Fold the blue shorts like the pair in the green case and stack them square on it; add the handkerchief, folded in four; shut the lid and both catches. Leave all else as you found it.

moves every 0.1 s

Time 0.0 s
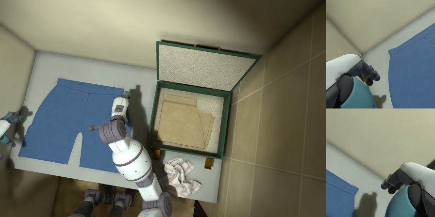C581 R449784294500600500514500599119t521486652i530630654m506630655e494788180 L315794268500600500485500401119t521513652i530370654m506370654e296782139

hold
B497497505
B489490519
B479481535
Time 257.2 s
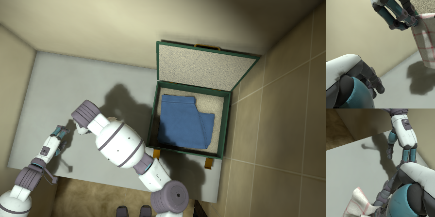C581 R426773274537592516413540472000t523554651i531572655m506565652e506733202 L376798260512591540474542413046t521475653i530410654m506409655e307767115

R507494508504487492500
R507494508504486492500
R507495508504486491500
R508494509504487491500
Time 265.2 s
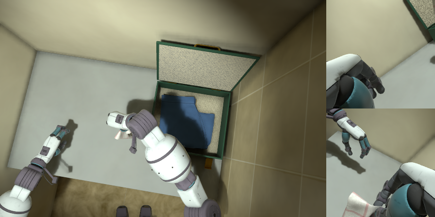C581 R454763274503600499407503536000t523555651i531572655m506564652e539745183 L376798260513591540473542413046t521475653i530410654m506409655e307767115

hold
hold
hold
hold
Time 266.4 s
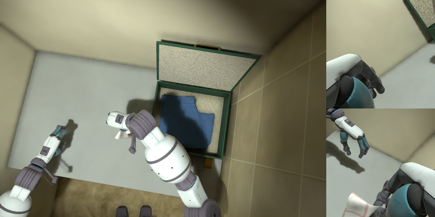C581 R454763274503600499408503539000t523555651i531572655m506564652e540746183 L376798260513591540474542413046t521475653i530410654m506409655e307767115

R502499504501513501500
R502499504501516501500
R502498505501518501500
R503499505502518501500
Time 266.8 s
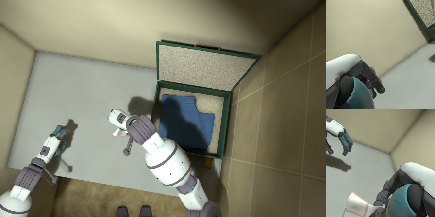C581 R454762276501600499420501560000t523555651i531572655m506564652e541748181 L376798260513591540473542413046t521475653i530410654m506409655e307767115

R504498506502518501500
R504498505502518501500
R504499505501518501500
R504500505501518500500
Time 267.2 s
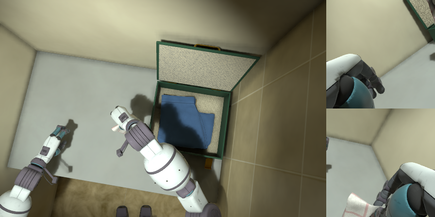C581 R456762279499600501439499579000t523555651i531572655m506564652e541751178 L376798260513591540473542413046t521475653i530410654m506409655e307767115

R505498506502518500500
R505498505502518501500
R505499505502518501500
R505499505501518500500
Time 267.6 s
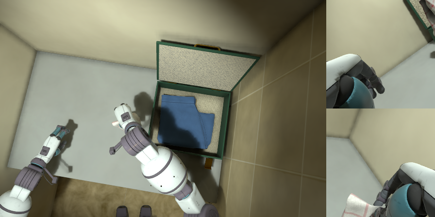C581 R458761281499600504462496592000t523555651i531572655m506564652e540753177 L376798260513591540473542413046t521475653i530410654m506409655e307767115

R505498506501518500500
R505498506502518501500
R506499505503518501500
R507499505503517501500
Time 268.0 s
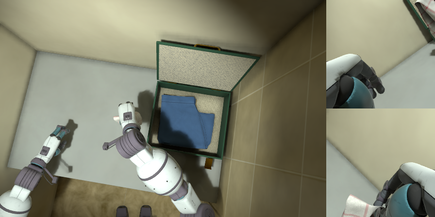C581 R460760284498600506485494599000t523555651i531572655m506564652e536756176 L375798260513591540474542413046t521475653i530410654m506409655e307767115

R507499504503517501500
R507499504503518501500e493504499
R508499504503518501500
R509498505503518501500
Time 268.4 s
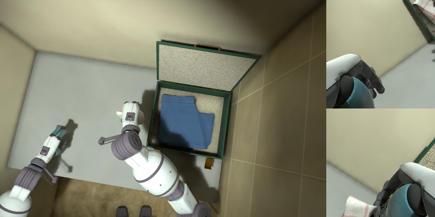C581 R464760286497599511511489599000t523555651i531572655m506564652e533758176 L376798260512591540473542413046t521475653i530410654m506409655e307767115

R509499505503518501500
R509499505504517501500
R510498504504517501500
R511499504503518502500
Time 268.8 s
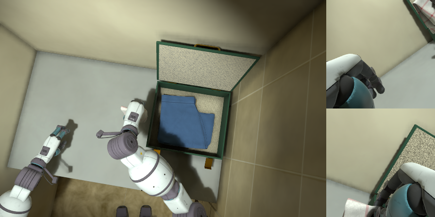C581 R469759288498598517540485591000t523555651i531572655m506564652e528760176 L376798260512591540473542413046t521475653i530410654m506409655e307767115

R511499504503518502500
R512499505503518501500
R512499505503518501500e490500505
R512499505503518501500
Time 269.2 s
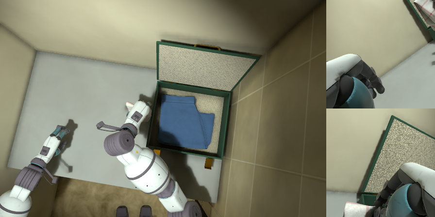C581 R474758291500598522562483576000t523555651i531572655m506563652e523761177 L375798260512591540474542413046t521475653i530410654m506409655e307767115

R512500504503518501500
R513500504503518502500
R515500505504517502500
R518500506505516503500
